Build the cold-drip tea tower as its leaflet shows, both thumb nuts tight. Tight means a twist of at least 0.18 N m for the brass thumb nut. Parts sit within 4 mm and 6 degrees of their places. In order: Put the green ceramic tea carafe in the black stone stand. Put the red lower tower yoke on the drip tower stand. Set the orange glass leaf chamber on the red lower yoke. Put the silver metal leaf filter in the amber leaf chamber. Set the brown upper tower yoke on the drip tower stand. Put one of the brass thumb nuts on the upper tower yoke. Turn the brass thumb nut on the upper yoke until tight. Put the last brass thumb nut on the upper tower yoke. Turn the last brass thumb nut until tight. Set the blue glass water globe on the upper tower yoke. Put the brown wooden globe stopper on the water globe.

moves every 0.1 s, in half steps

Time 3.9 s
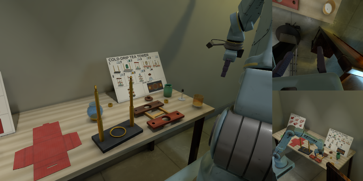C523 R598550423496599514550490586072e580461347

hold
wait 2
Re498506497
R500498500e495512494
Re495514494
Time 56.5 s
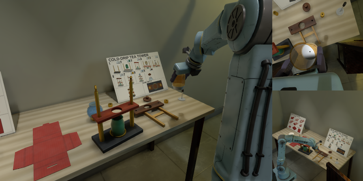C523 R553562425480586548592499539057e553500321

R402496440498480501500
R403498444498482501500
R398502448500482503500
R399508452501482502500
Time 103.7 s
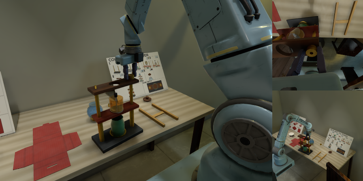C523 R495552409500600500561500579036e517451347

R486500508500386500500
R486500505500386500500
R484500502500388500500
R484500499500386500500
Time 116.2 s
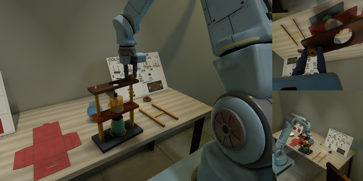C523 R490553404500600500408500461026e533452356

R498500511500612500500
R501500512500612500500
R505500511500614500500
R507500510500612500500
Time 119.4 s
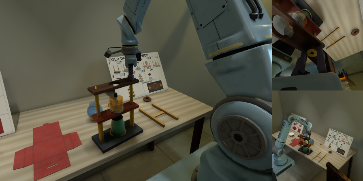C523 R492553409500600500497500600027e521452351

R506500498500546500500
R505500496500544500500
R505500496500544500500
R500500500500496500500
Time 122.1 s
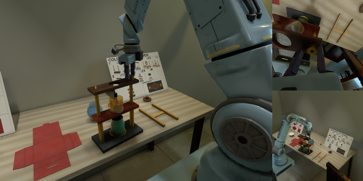C523 R494551409500600500539500592044e519451348

R495442521500472500500
R488460541499444498500
R480488561499418498500
R476518569500406500500
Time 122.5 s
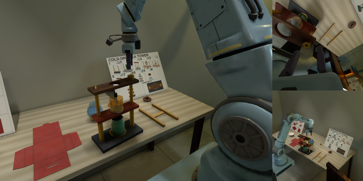C523 R492542418500600500499500600050e521452352

R473534564500402500500
R470546554500402500500
R468556548500402500500e501550566
R468562541500402500500e503554565
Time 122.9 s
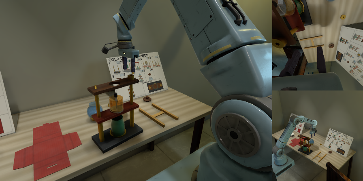C523 R485552430500600499431500572050e520463367

R468566538501402502500
R467568536501402502500
R466568535502402499500
R466570532502402499500
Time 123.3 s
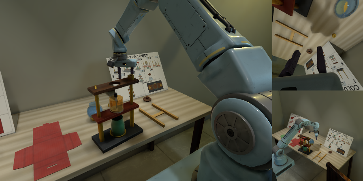C523 R478567438500600500400500506050e519476380

R465572533500400500500
R467572533500402500500
R465572530501402502500
R465570530501404502500
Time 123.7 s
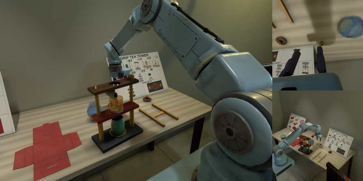C523 R470583445500600499424500435050e517494390

R468568531502406499500
R467568529502408499500
R467566526501412502500e486592525
R472560526501420502500e486588518
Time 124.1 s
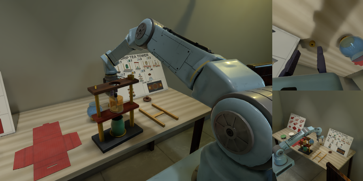C523 R463597452500600499483499401050e513513396

R478552524500430500500e479580505
R479538515500446500500
R488524511502466499500
R495510506503484500500
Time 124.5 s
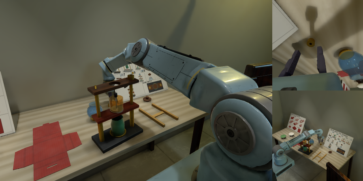C523 R460606456500600499522499403050e508527397

hold
R500502500
R500500500500500500500
hold
R500500500
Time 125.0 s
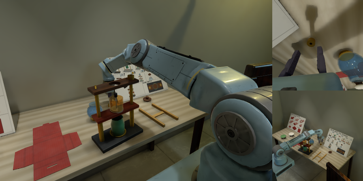C523 R459606456500600500527500404050e508528397

R498508501
R496518505
R496532505
R496542505
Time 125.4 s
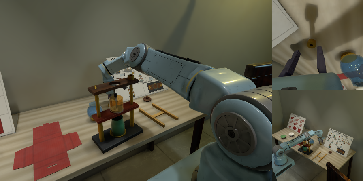C523 R458610457500600500527500404050e507532396

R498542504
R498534501500500500481
R500520503
R499528498
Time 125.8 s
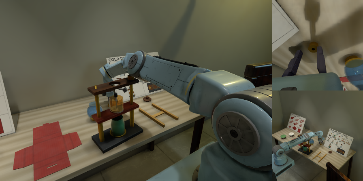C523 R458614458499600502526502404038e505538396

R498502501500500500500
hold
hold
hold
hold
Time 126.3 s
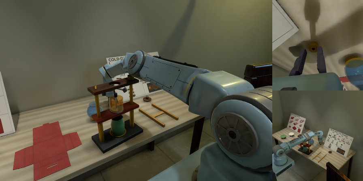C523 R458614459499600502526502404031e505538396

R500500500
R500488500e497488500
R500474500e500474500
R500470500e500472500
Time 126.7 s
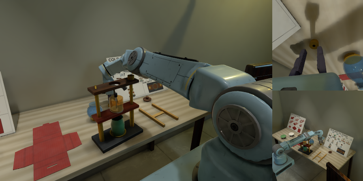C523 R458610459499600502526502404031e505534396

R502484499e499484498
hold
hold
hold
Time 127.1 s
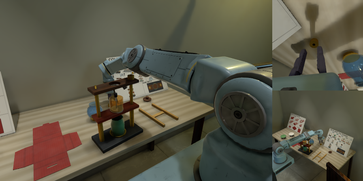C523 R458609458499600501526501404031e505532396

hold
hold
R499498498501508502519
R496492495502516503500
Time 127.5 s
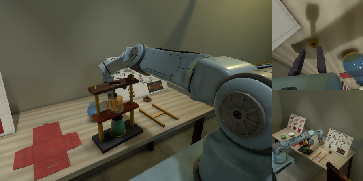C523 R458609458498600502522502403038e505531396

R496486491504530505500
R493482487505542506500
R493478487506550508500
R494478485505552511500
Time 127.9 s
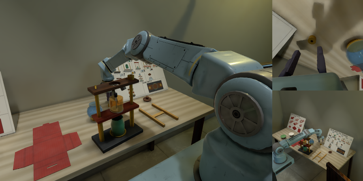C523 R456604456495600507489506401050e509521397

R493478483505554514500
R493480487504556512500
R496494498502556513500
R497512507502554516500
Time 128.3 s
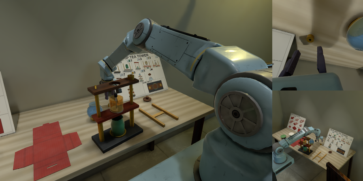C523 R455602454489598513449506414050e511511396

R501522512501550514500
R501522514499546513500
R500516510500534510500
R500508507502520506500
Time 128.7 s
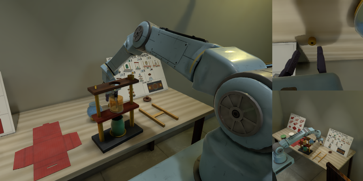C523 R456606456485597518425500433050e511513397

R500502503502510503500
hold
hold
R500512503
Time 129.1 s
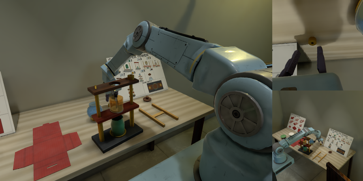C523 R455606457484597519424500436050e510512397

R497524507
R494538509
R493542510500498500500
R493540507
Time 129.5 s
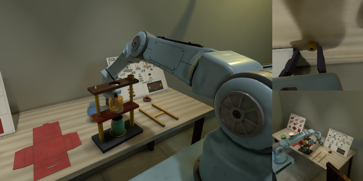C523 R454615459484597518424500435050e509521397

R496530505500500500481
R501514504
R505504506
hold
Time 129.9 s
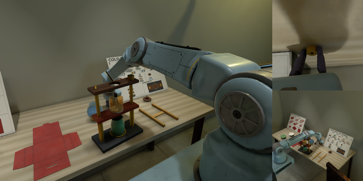C523 R454617460484597518424500435031e508526397

hold
R500500500500500500469
hold
hold
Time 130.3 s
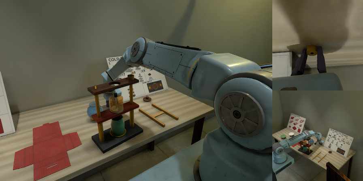C523 R454617460484597518424500435027e508526397

hold
hold
hold
R500484500
R500466500
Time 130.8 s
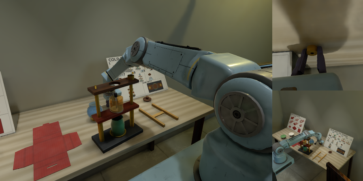C523 R454616460484597518424500435027e508525397

R500438497500498500500
R500414490499496498500
R499396486499494498500
R498392484498494501500e519418486
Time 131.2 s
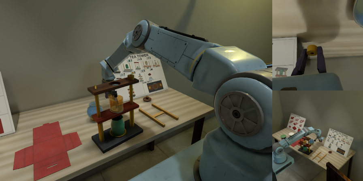C523 R454599458484597518426500433027e510509396

R496392478498494501500e522420482
R497394468499492498500e520418476
R495394459500492500500
R496404451500492500500
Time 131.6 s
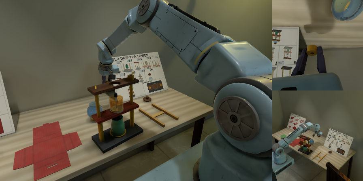C523 R454575451483597517429500429027e515491391

R494406440499494498500
R492410434499494498500
R491416430500492500500
R493418426498492501500
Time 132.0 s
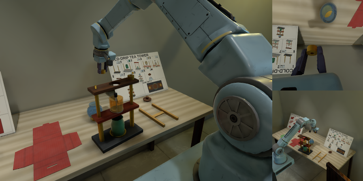C523 R452556438482597517433500426027e518472381

R494418423498492501500
R492420421499492498500
R493426419499494498500
R493428416500494500500
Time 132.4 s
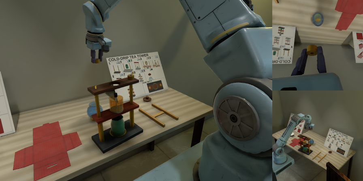C523 R451538420481597515437500422027e522457368

R498434412500492500500
R502442407498492501500e527448441
R510464401498492501500e529454442
R519490400500492500500e525458440
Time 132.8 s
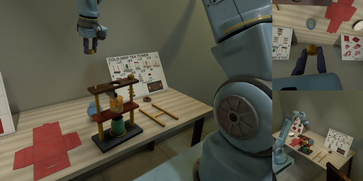C523 R452526400480597514442500419027e527445354

R525524405499492498500
R526554417499492498500
R523576439500492500500
R517580458500494500500
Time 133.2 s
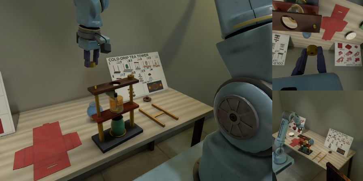C523 R457536382480597513447500415027e529441346

R511564477500496500500
R505540489
R503518493500498500500
R502504499
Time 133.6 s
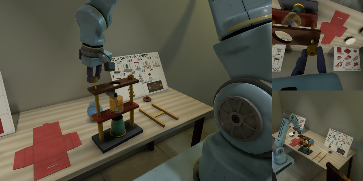C523 R459546378479597512449500414027e526442348

hold
hold
R500500500
R500504500
R502508499
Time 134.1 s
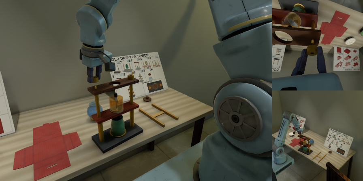C523 R459547378479597512449500414027e526443349

R502510496
R502508496
R502508499
R500510500
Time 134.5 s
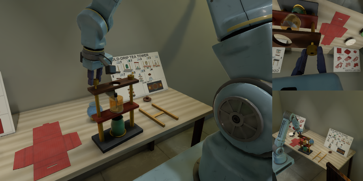C523 R460549378479597512449500414027e525443349

R500510500
R500510500
R502510499
R500510500
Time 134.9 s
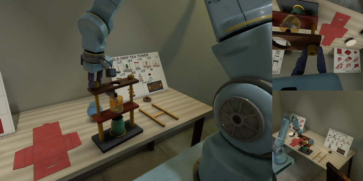C523 R460551378479597512449500414027e524444350

R500508500
R500508500
R500500500
hold
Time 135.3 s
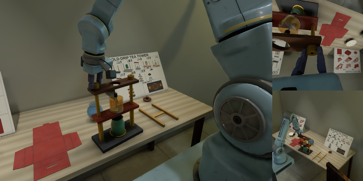C523 R459552378479597512449500414027e523444350

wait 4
R500500500500500500510
R501500502500500500508
hold
hold
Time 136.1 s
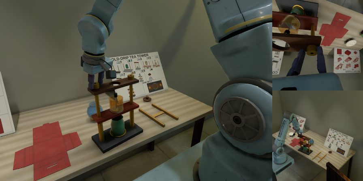C523 R459552378479597512449500414035e523444350

R501500502499500498500
R499500498495500489500
R498500497488500479500
R498502497484500475500
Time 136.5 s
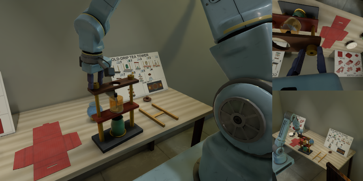C523 R459552377487599508449500414035e522446352

R500502497484498475500
R503500498490482483500
R506500498497460492500
R510500497500432497500
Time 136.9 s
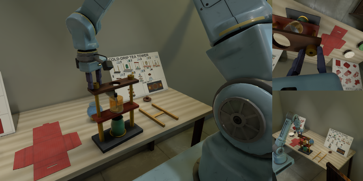C523 R460552377500600500462500408035e520449356

R512500496500410500500
R514500499500402500500
R514500502500400500500
R514500505500400500500e530514530
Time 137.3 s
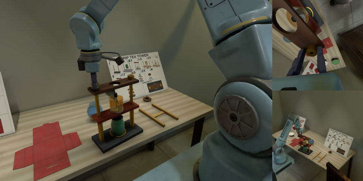C523 R463552377500600500533500406035e525450361

R513502508500400500500e529516533
R511502512500402500500e527516530
R508500511500400500500e524516530
R505500514500400500500e523518528
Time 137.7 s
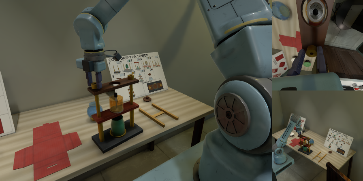C523 R465552379500600500589500455035e531454368

R505500514500400500500e518520529
R501500514500400500500e518522529
R498500514500400500500e514524529
R495500514500400500500e510526527
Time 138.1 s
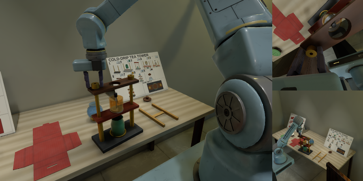C523 R465552382500600500595500530035e535458374

R492500513500404500500e508524524
R494502509500420500500e504520519
R495500506500440500500e501514514
R497500502500466500500e499508508
